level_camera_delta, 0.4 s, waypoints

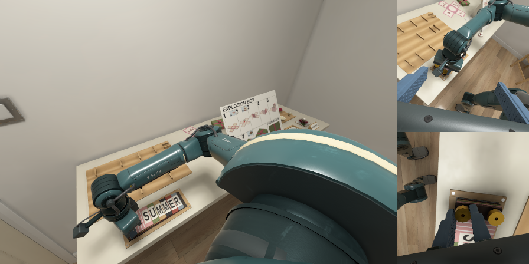R -217 533 216, 0 100 -1, -81 0 58, 24. L -280 233 66, 46 61 65, 87 -14 -48, 110. Base. Camera 570, 0 57 82, 100 0 0

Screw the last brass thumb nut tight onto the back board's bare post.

R500500500500602499490 L500500500 B500500500
